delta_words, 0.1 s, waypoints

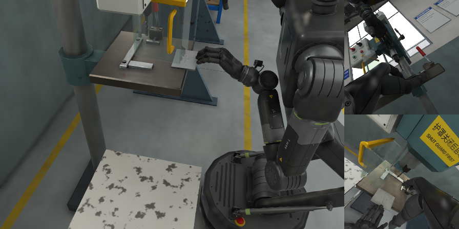R 115 300 813, 0 100 0, -98 0 19, 96, tips 15 -12 123, 21 106 124, 4 106 125, -13 107 122, -28 104 102. L 131 506 817, -87 39 30, 39 92 -9, 25, tips 84 -30 102, 21 -65 125, 4 -75 125, -13 -65 121, -28 -73 109. Camera 1420, 3 68 73, 100 -5 0

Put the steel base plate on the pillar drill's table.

R right 1 L left 9 away 2 tipnear 1 tipright 3 close 3t507497493i501500500m500501500r500499501l500500500
